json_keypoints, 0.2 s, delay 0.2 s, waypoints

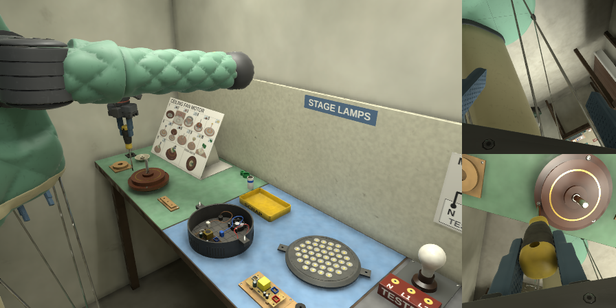R 570 103 226, 1 0 -100, 14 -99 0, 31. L 244 278 -8, -16 -65 -74, 51 -70 50, 110. Base. Camera -295 -895 679, 79 46 -41, 50 -87 -2
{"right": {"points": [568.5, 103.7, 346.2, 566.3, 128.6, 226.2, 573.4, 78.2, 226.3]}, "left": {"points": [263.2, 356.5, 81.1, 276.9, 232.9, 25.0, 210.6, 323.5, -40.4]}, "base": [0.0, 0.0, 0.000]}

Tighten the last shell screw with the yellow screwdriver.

{"right": {"points": [569.4, 103.1, 346.5, 552.9, 115.6, 226.5, 587.3, 92.1, 226.5]}, "left": {"points": [262.7, 356.5, 81.2, 276.5, 232.9, 25.2, 210.1, 323.5, -40.3]}, "base": [0.3, 0.4, 0.000]}
